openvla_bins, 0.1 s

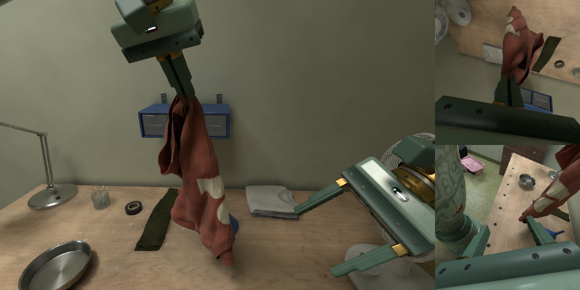R 146 129 271, -79 56 25, -30 -70 65, 73. L -55 -93 331, 26 67 69, -96 13 24, 4. Base. Head 3 22. Camera 1401, 0 -93 -37

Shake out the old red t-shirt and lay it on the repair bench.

122 126 129 125 133 138 162 127 128 130 125 118 121 9 128 128 128 128 128
